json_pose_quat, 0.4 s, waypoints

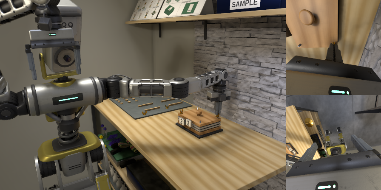R 337 -53 452, 0 0 -100, 0 -100 0, 110. L 196 743 109, 0 0 -100, 26 96 0, 3. Base. Camera 1023 -130 571, -85 44 -29, 47 88 -4
{"right": {"position": [0.337, -0.053, 0.452], "rotation": [0.001, -1.000, 0.000, 0.000], "gripper": 0.110}, "left": {"position": [0.196, 0.743, 0.109], "rotation": [0.001, 0.133, 0.991, -0.001], "gripper": 0.003}, "base": [0.000, 0.000, 0.000]}

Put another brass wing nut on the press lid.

{"right": {"position": [0.337, -0.052, 0.452]}, "left": {"position": [0.196, 0.743, 0.106], "rotation": [0.000, 0.133, 0.991, -0.002], "gripper": 0.000}}
